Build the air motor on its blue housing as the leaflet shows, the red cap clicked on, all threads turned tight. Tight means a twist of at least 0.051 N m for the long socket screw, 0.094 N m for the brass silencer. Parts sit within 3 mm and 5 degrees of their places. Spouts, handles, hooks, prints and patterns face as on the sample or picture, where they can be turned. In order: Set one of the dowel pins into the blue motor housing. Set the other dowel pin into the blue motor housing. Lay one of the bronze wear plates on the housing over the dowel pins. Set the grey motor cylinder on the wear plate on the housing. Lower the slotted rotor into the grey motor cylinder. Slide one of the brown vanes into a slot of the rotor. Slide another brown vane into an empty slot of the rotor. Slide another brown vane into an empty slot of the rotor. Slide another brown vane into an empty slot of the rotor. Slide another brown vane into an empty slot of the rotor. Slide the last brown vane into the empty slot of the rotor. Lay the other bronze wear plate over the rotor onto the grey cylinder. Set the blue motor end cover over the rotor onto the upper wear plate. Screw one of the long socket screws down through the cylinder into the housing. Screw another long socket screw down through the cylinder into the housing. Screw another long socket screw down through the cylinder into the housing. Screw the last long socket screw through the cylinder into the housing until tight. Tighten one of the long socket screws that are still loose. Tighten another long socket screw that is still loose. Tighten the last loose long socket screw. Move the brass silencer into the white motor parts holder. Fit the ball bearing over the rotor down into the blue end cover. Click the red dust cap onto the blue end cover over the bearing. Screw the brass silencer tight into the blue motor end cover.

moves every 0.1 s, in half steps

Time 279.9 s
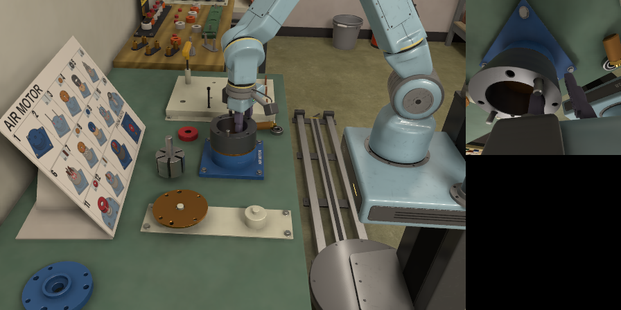C536 R507632458500600499554501584031e560524481

R498446496
R495434496500498500496
R479442485500488500500
R455460469500474500500
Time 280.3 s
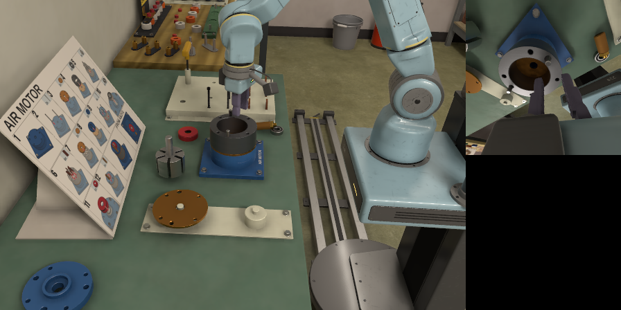C536 R504620455500600499548501588027e566521481

R433482455500462500500
R423496449500456500500
R418502445500454500500
R418502442500454500500
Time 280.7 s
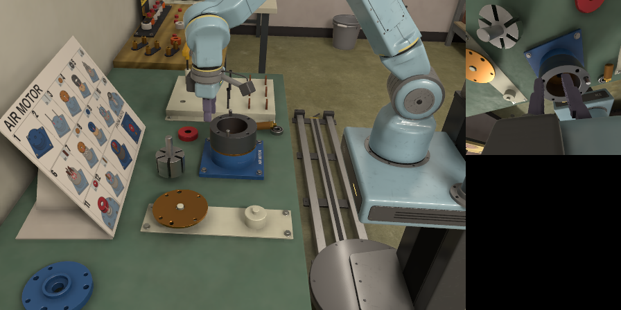C536 R487618444500600499516501599027e553529479

R421502445500454500500
R424504450500458500500
R437502459499466502500
R457502471499476502500
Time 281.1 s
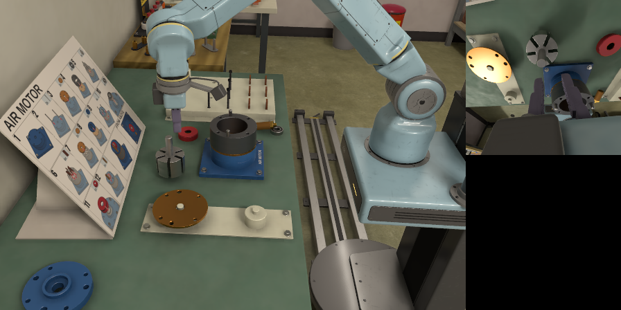C536 R472619434501600499487501599027e539541474

R472500481499484502500
R482502487500490500500
hold
hold
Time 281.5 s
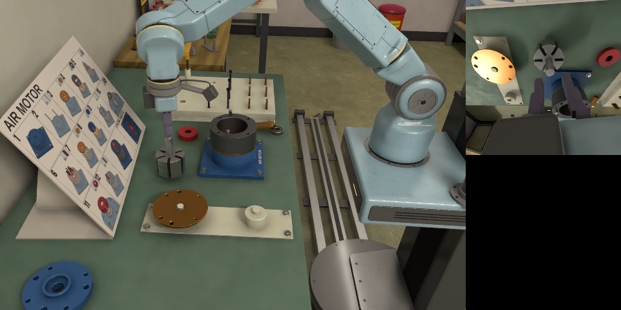C536 R469619431500600499481501598027e536544471

hold
hold
hold
R500518500
R499536502e488514508
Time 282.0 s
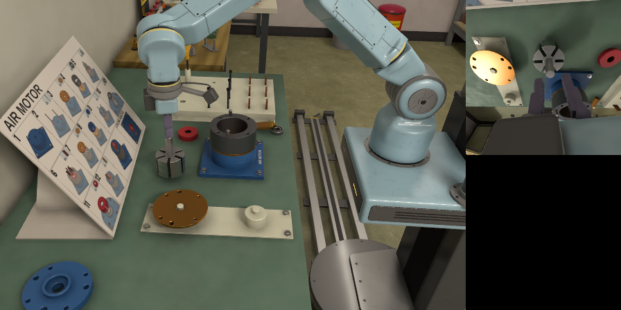C536 R469622431501600499481501598027e536545471

R499544502e485518508
R500542503
R499532504
R498518506
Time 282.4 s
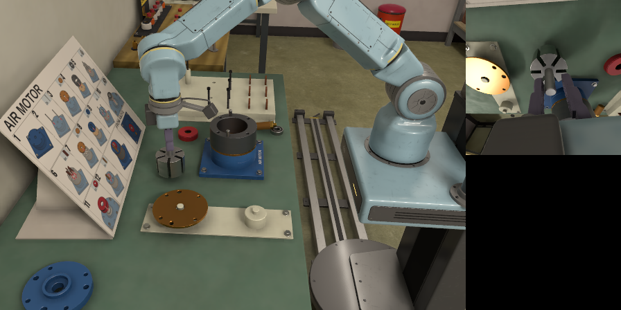C536 R468630432500600499481501598027e533548473

R499508504
hold
hold
R500498500500500500473
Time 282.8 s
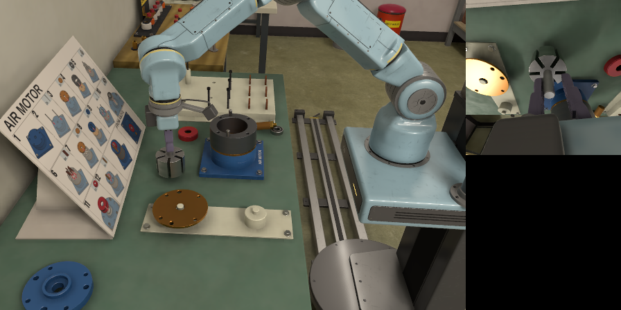C536 R468630432500600499481501598026e533549473

hold
hold
R500500500
hold
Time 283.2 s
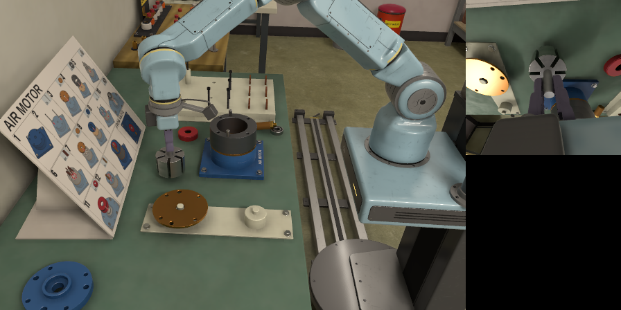C536 R468630432500600499481501598014e533548473

hold
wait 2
R500482500
R500464500
R500442500
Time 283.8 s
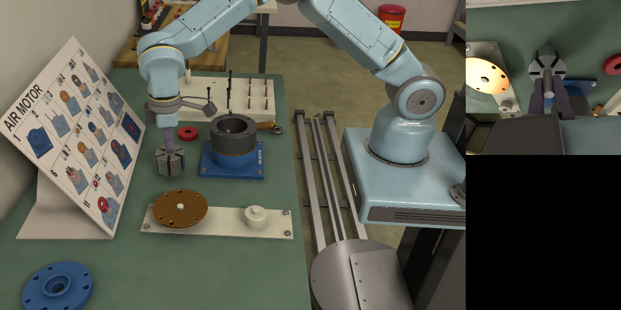C536 R468628432501600499481501598014e533548473

R503426500
R518422507
R535424517
R556434527502502501500
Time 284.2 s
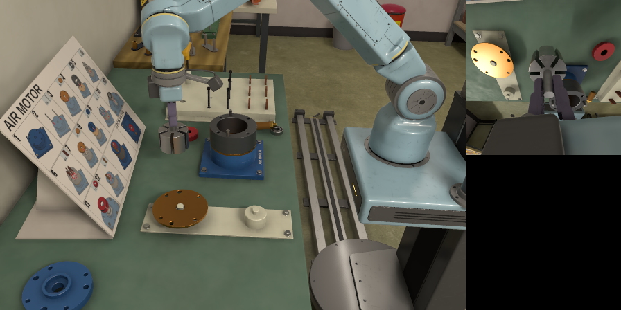C536 R472613434501600499481501598014e540540474

R570442532502504501500
R581446535500504500500e576440531
R578448535500504500500
R578450538500504500500
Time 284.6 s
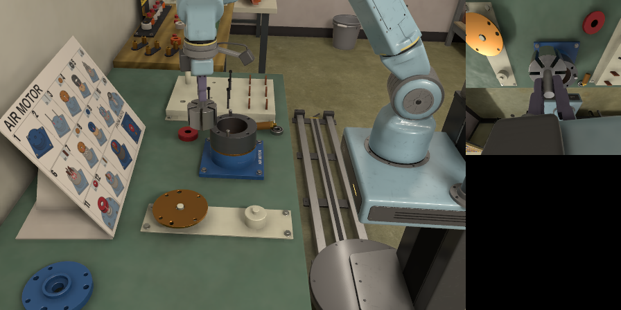C536 R488602442500600499484501599014e557527480

R576452534
R563474528500502500500
R545498521
R526516512501502498500
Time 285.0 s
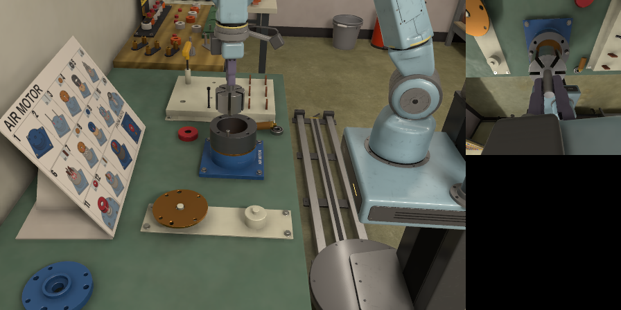C536 R502598448500600498486502599014e572519481

R513520506
R502518501
R500510500
R502502501502500501500
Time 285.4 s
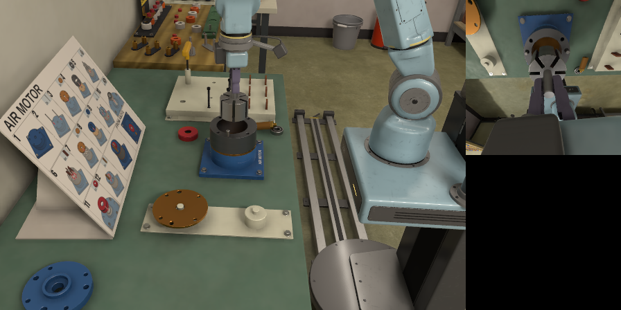C536 R504603449501600499486501599014e571519481

hold
hold
hold
hold
R500504500
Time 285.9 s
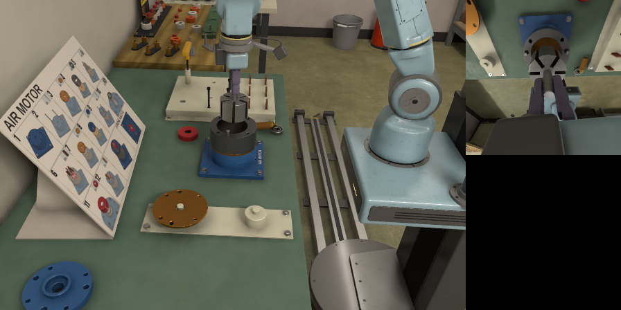C536 R504603449500600499486501599014e571519481

R500514500
R499520502
R499518502
R500514500
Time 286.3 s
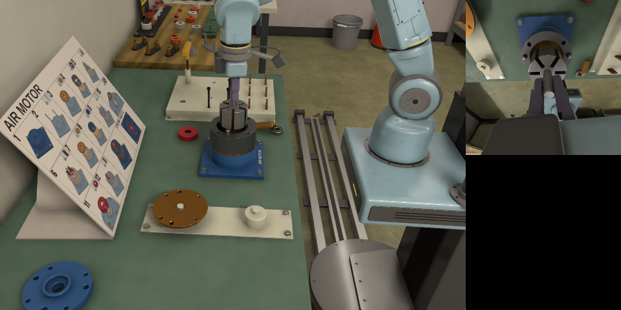C536 R503608449500600499486501599014e568520482

R500508500500500500500
hold
R502496501
hold
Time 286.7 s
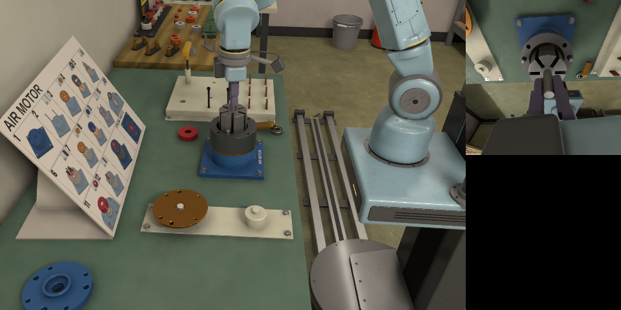C536 R503610449500600499486501599014e567521482

hold
hold
R501506498
R503520500
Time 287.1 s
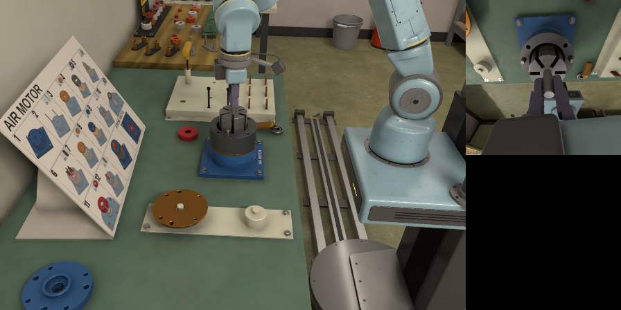C536 R503612449500600499487501599014e567521482

R502524501
R502518501
R503514500
R503512500
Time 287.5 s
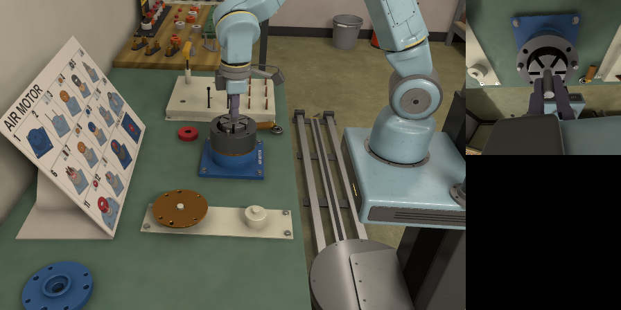C536 R504618449500600499486501599014e564522482

R500510500
R500510500
hold
hold
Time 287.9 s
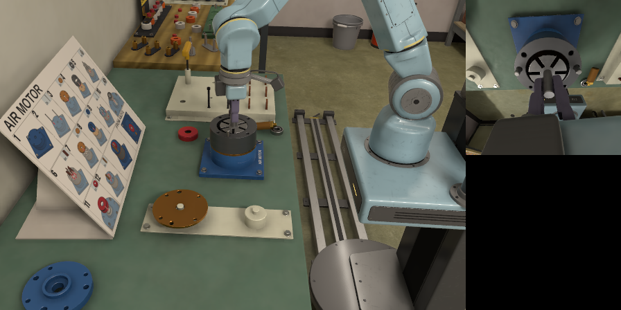C536 R503621449500600499487501599014e562523482

hold
R500500500500500500510
hold
hold
hold
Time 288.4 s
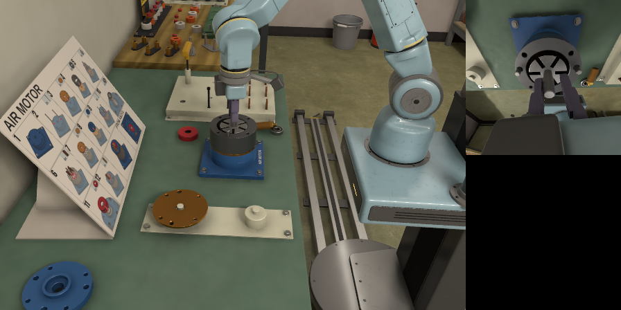C536 R503621449500600499487501599024e562523482

hold
hold
R503486497
R502468494
R501446496
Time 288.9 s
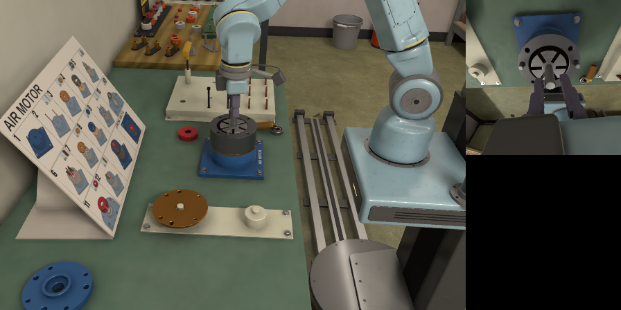C536 R504616448500600499486501599024e564522482

R500436503500498500492
R512456526500482500500
R522488551500464500500e532488527
R528518572500452500500
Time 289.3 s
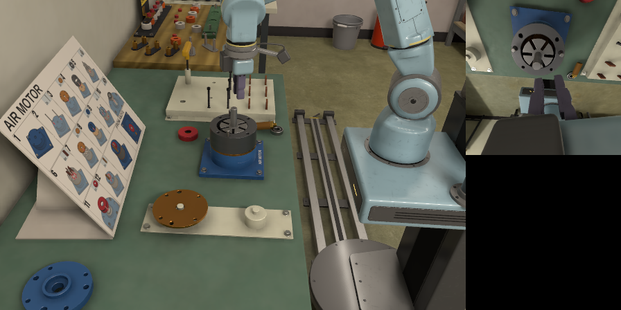C536 R507609456500600499468501595016e572519484

R534534583500446500500
R537538582500444500500
R536540587500442500500
R535540585500442500500
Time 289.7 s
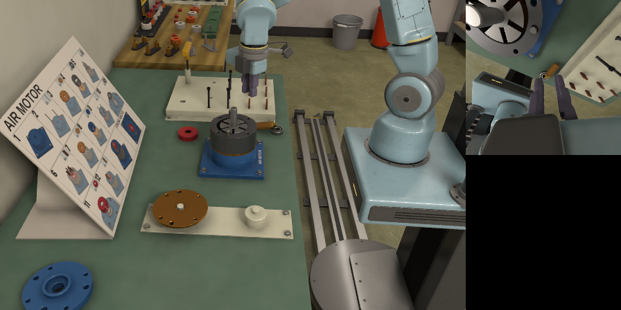C536 R514618475500600499432501573016e577518492

R536540584500442500500
R536540584500442500500
R534538583500444500500e514510554
R534538583500444500500
